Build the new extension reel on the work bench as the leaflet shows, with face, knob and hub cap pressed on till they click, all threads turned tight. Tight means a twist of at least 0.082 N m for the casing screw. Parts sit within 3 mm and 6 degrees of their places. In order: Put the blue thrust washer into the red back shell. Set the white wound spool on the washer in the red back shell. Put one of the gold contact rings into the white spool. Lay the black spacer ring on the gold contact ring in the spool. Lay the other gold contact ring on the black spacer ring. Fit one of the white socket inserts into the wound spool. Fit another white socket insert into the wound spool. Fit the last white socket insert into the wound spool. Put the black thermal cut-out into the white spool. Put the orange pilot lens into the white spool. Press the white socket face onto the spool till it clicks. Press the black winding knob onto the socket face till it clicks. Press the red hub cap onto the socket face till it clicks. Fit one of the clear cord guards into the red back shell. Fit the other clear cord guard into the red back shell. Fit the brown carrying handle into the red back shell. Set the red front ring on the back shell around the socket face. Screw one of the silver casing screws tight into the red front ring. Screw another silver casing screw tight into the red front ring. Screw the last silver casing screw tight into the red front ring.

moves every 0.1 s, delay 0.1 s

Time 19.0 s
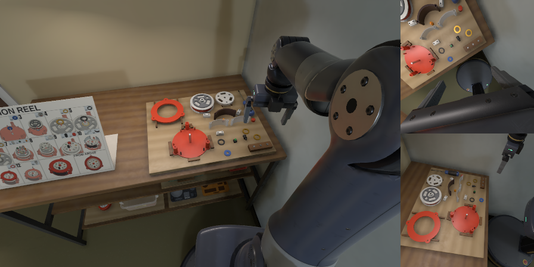C552 R550619351500600499600500493110e541528273

hold
B504501504
B514505513
R500500501 B528511525
B540517536
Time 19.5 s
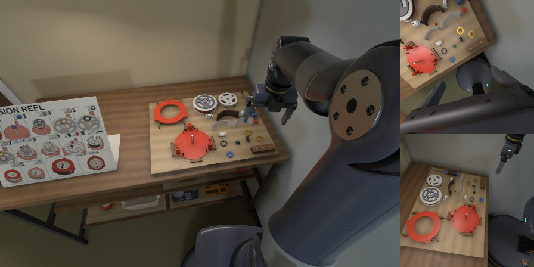C552 R550618351500600500600500493110e541528272

B548520544
B553522549
B554522550
B549521546
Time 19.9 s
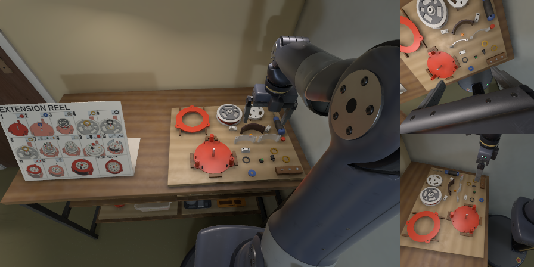C552 R550619351500600499600500493110e542528270

B542518539
B533513530
B520508519
hold
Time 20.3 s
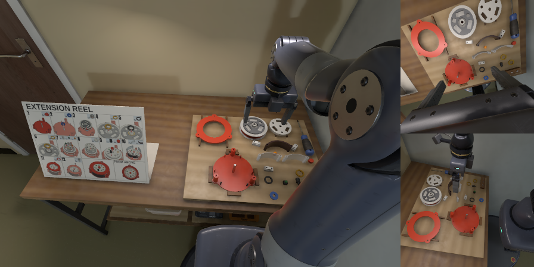C552 R550619350501600499600499493110e541528271

hold
hold
hold
hold
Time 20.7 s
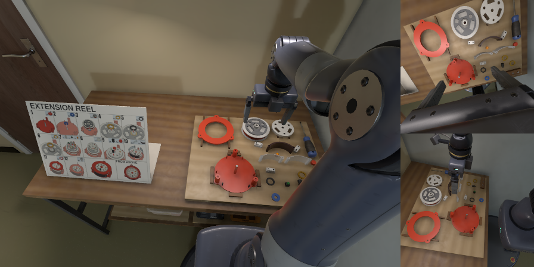C552 R550618351500600499600499493110e540528273

hold
hold
R511499492500500500460
R523498484500500500460
R536497475500500500460
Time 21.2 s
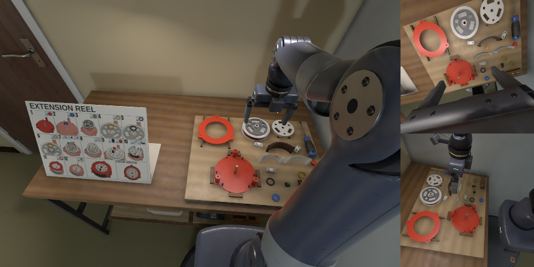C552 R552618349500600499600499493105e541528272

R544497469501499500460
R547497467501499500460
R543497470500500500462
R534498477
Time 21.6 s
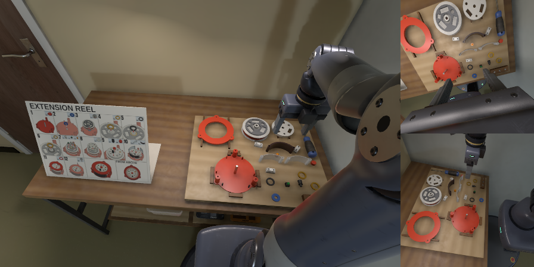C552 R569617337500600500600500493069e542527264

R523498483
R513499490
R507499495
R504500498
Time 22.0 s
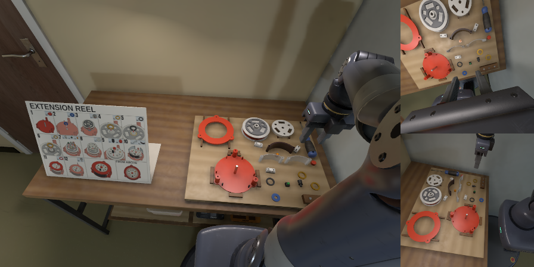C552 R580617330499600500600501493040e542527261

hold
hold
hold
hold
R497509496
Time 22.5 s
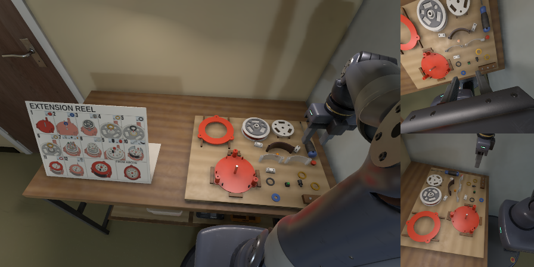C552 R581617329500600500600500493040e542527261

R494521491
R491535485
R488545481
R486549480
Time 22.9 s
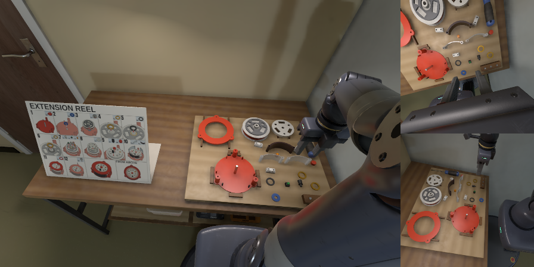C552 R578628324500600500600500493040e542527261

R486549479
R487549479
R487550479
R487546481
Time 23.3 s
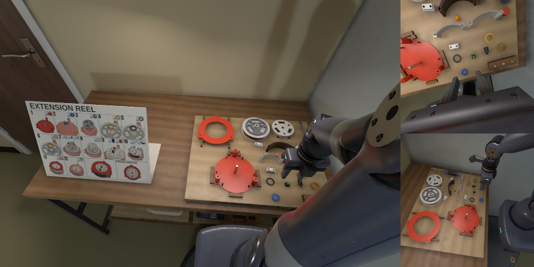C552 R571650315500600500600500493040e545527266

R489540483
R493530488
R496520494
R498512498
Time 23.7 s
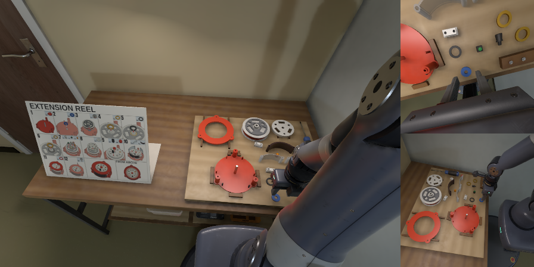C552 R567666309500600500600500493040e550530277

R500507499
hold
hold
hold
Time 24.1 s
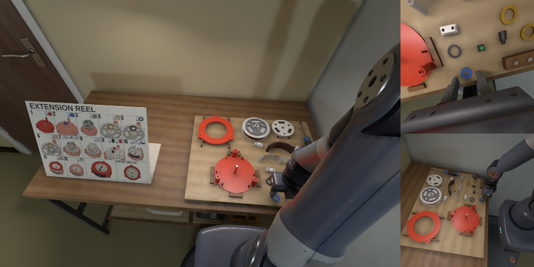C552 R567669309500600500600500493040e553532281

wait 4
R499507501
R499513502500499500500
R499513501
R500509500
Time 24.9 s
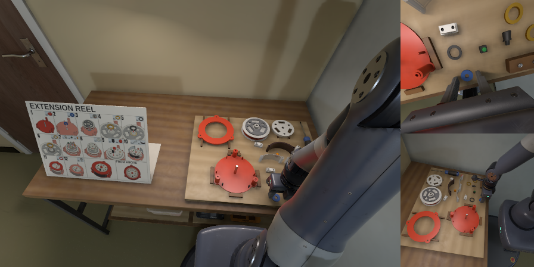C552 R567672309500600500600500494040e554533285

R500507500
R500504500
R500502500
R500501499500500500460
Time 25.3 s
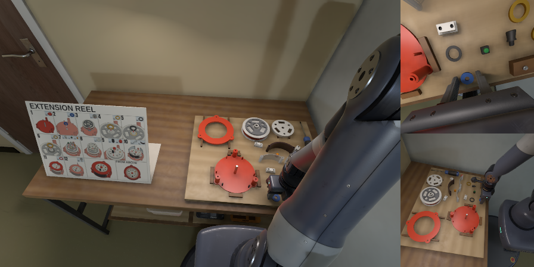C552 R566675309500600500600500494040e556535288

hold
hold
hold
R500501500
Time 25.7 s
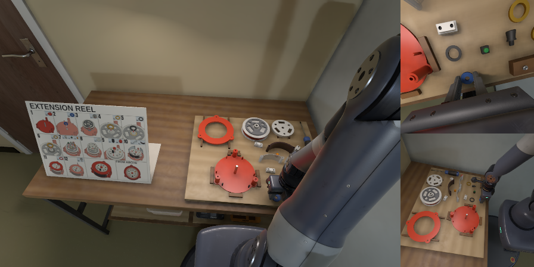C552 R567675309500600500600500494028e556535288

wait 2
R500488500
R499474500
R496464502
R491461506
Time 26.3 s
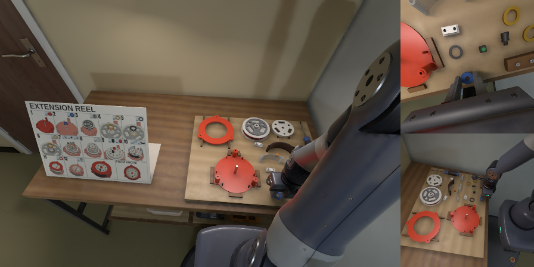C552 R566668309500600500600500494028e553532282

R478470515
R465483524
R455492532
R451497534
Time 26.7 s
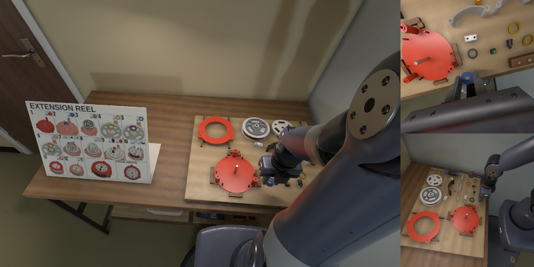C552 R555656318501600500600499494028e543528271

R452499533
R457500529
R469503521
R481506513
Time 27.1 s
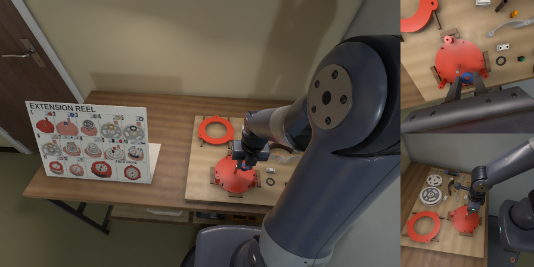C552 R536656331501600500600499494028e538530278

R491507506
R497506502
hold
R501501500
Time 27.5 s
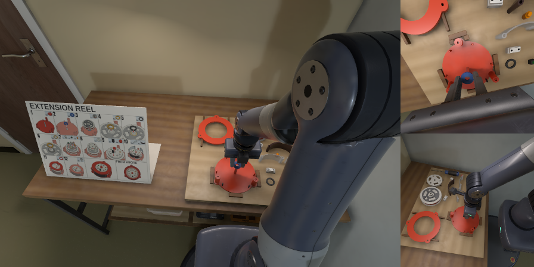C552 R532658333500600500600500494028e536531283

hold
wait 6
R501499499
hold
hold
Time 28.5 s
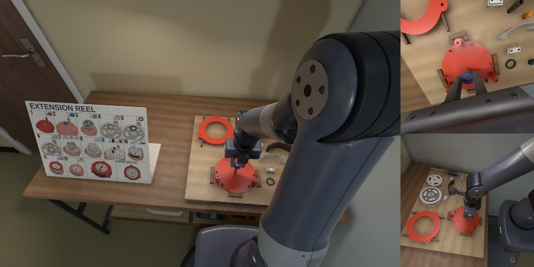C552 R532658333500600500600500494028e536531284

R500500499
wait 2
R501501499500501500500
R501502499
R501504500
R501505500
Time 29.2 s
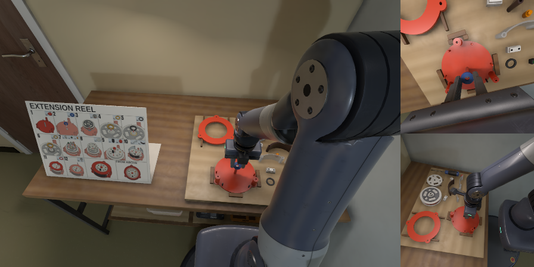C552 R532659333500600500600500493028e536531284

R501505499
R500503499
R500502499
hold
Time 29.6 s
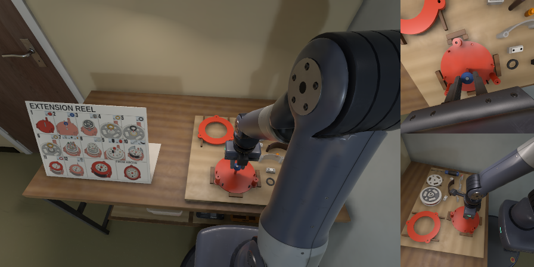C552 R532661333500600500600500493028e536532286

hold
hold
R501506500
R501514500
R500519500
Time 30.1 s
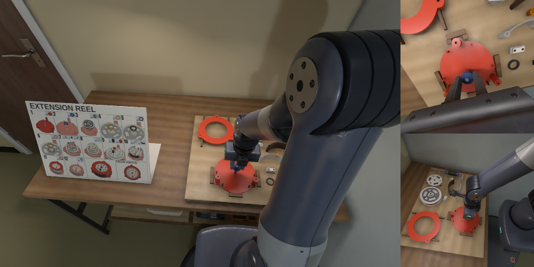C552 R533663333500600500600500493028e536533287

R500520500
R501517499500500500500
R501513499
R500509500
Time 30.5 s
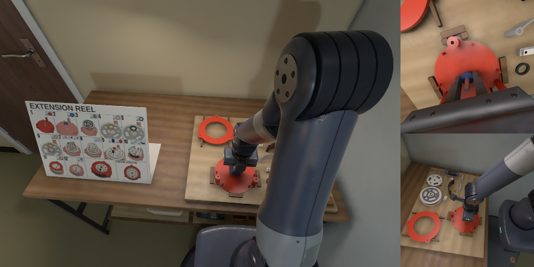C552 R533671333500600499600500493028e535536295

R500505500
hold
R501500499500500500510
hold
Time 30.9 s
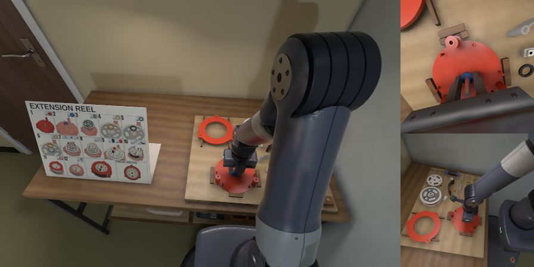C552 R532673333500600499600500493028e535538298

hold
hold
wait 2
R500489500
R500477500500500500493
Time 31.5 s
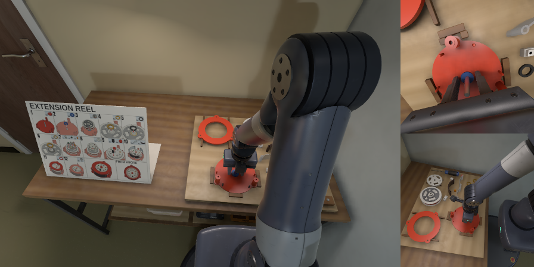C552 R533673333500600499600500493038e535538298

R502467503
R506464509
R513473521
R519484534
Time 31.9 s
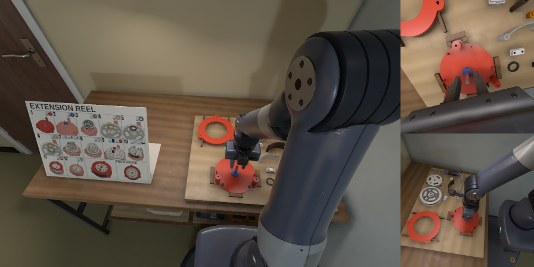C552 R534661335500600500600500493031e536532287

R524493544
R526498548
R527500549
R528499550
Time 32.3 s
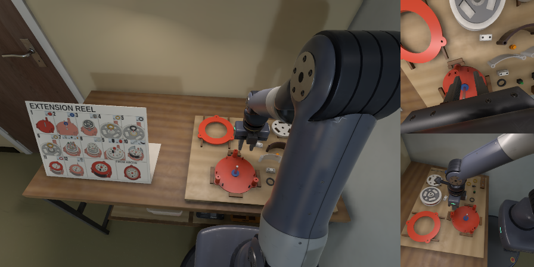C552 R543656353500600499600500493031e540536295

R528499549
R527499548501500500500
R523499543
R520499536
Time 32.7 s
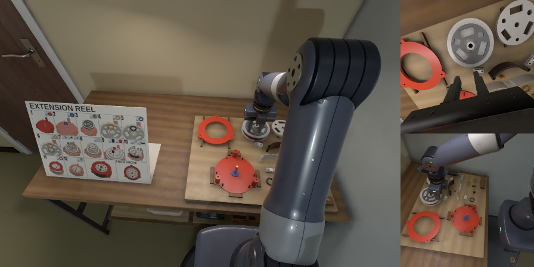C552 R555656375500600499600500493031e546545309

R514502525
R508506514
R503506506
R501505501
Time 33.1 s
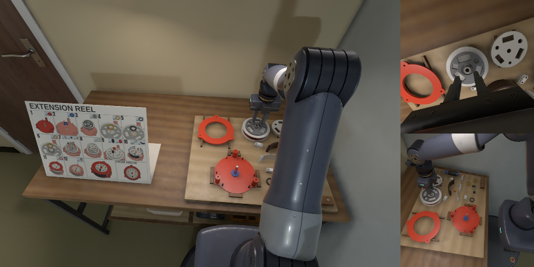C552 R561658386500600499600500493031e549553317

hold
hold
hold
hold
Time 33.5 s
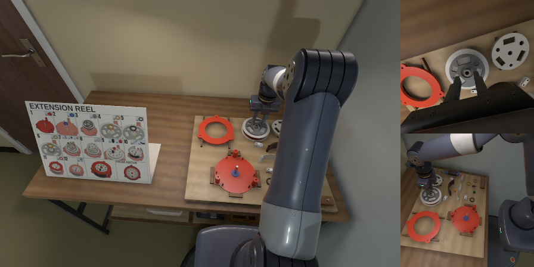C552 R562659387500600500600500493031e549553318

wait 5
R500499498
hold
hold
hold
R500507499
R500514499
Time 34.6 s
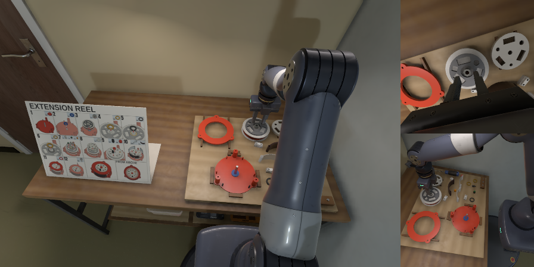C552 R562659387500600500600500493031e549553317

R500515499
R500512500
R500508499
R500504499
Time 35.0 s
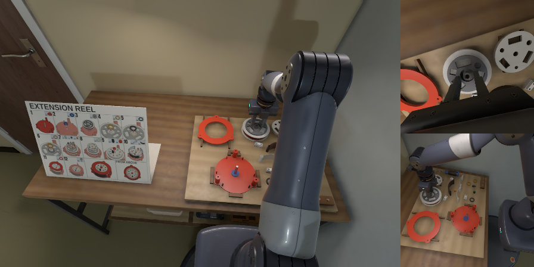C552 R562665387500600499600500493031e550556320

hold
hold
R500499499500500500468
hold
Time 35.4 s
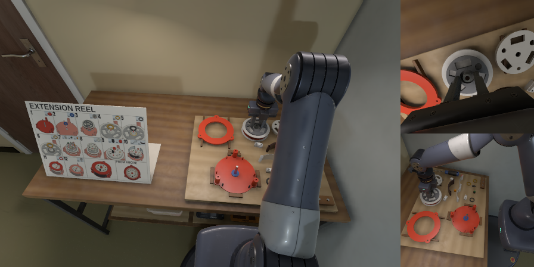C552 R561666387500600499600500493031e550556320

hold
hold
hold
hold
R500488499
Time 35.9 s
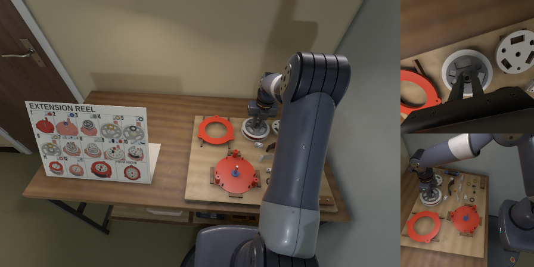C552 R561666387500600499600500493019e550556320

R500476499
R499465497
R497461492
R490467480
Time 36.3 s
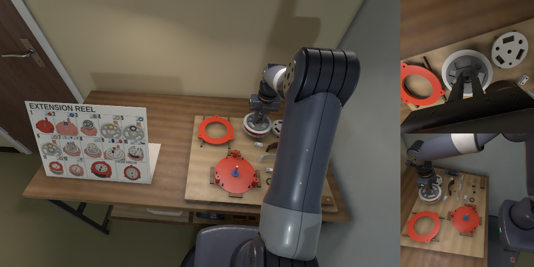C552 R561656386500600500600500493019e549552317

R483479467
R478490457
R475495451
R473497448
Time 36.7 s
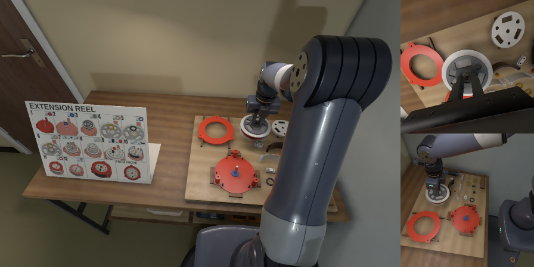C552 R553648371500600500600500493019e545542304

R473498447
R472498447
R473498448
R476498454
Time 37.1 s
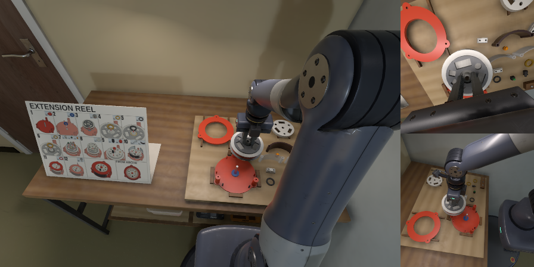C552 R541647348500600500600500493019e540533287

R480499461
R486502472
R492505483
R497506493
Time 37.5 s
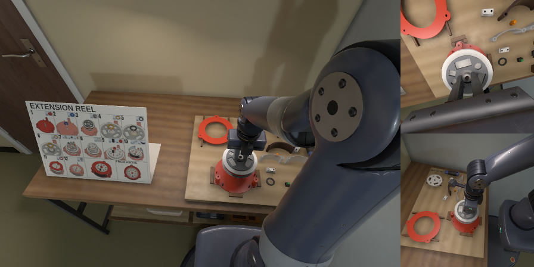C552 R533648334500600500600500493019e537529275

R499505499
hold
hold
hold
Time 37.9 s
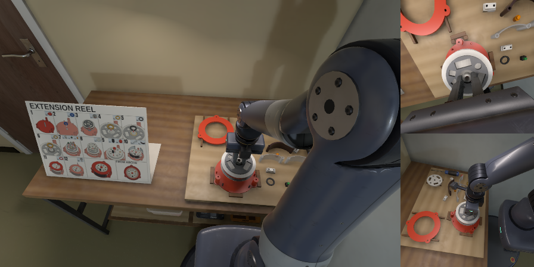C552 R532650333500600499600500493019e537529276

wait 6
R501500500
hold
hold
hold
R501500499
R501502499
R501503499
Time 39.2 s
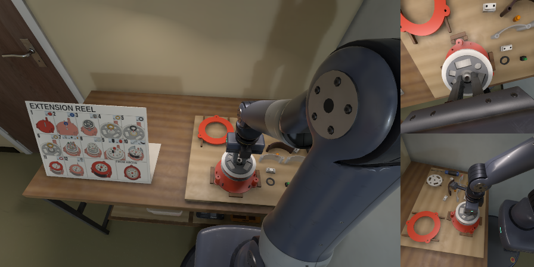C552 R533650333500600499600500493019e537529276

R500504499
R500504500
R501503500
R501501500
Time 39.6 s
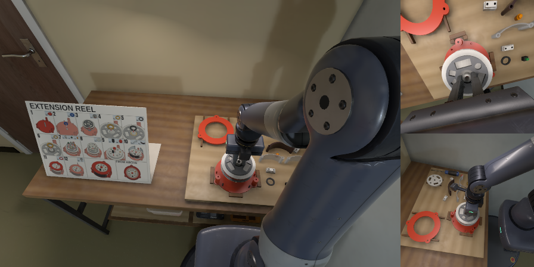C552 R533652333500600499600500493019e537529278

hold
hold
R500506499
R500513499
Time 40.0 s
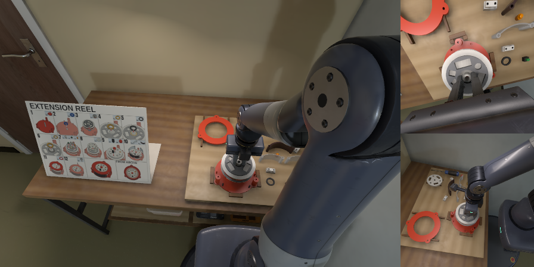C552 R533653333500600500600500493019e537530278

R501517500
R501517500
R500515499
R500512499
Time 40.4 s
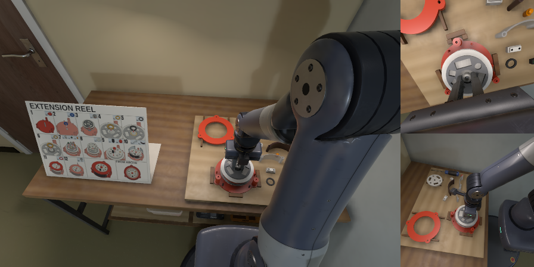C552 R533661333500600499600500493019e536532285

R501507500
R501504500
hold
R500500499501500500511
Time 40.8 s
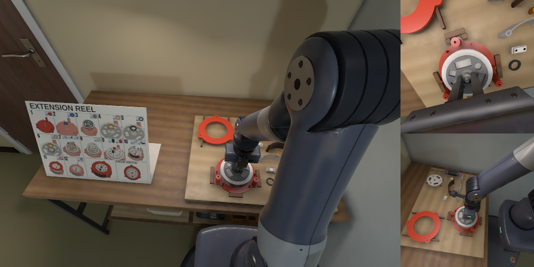C552 R533664333500600499600500493019e536533289

hold
R500500500500500500500
hold
hold
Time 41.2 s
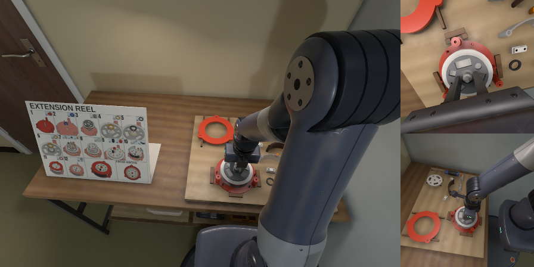C552 R533664333500600500600500493030e536533288

R501499499
hold
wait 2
R501488500
R504477500500500500513
